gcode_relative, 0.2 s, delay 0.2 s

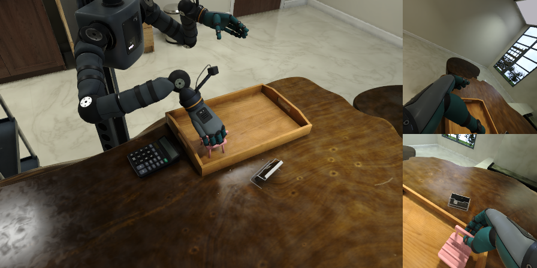R 534 -280 112, 11 34 -93, 80 -59 -12, 3, tips 16 37 124, 22 56 125, 4 54 125, -12 51 121, -27 53 109. L 479 102 277, 67 -67 -33, -71 -71 0, 96, tips 15 12 123, 21 -106 124, 4 -106 125, -13 -107 122, -28 -104 102. Camera 676 -915 736, -21 69 -69, 95 31 1

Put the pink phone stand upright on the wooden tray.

T1 G91 G1 X0.0 Y0.0 Z0.0 A0.0 B0.0 C0.0 S5.7
T1 M100 (thumb) 0.0 -6.1 1.0
T1 M100 (index) 0.6 4.1 1.0
T1 M100 (middle) -0.2 3.1 0.1
T1 M100 (ring) 0.0 2.0 0.0
T1 M100 (little) -0.1 2.0 0.0
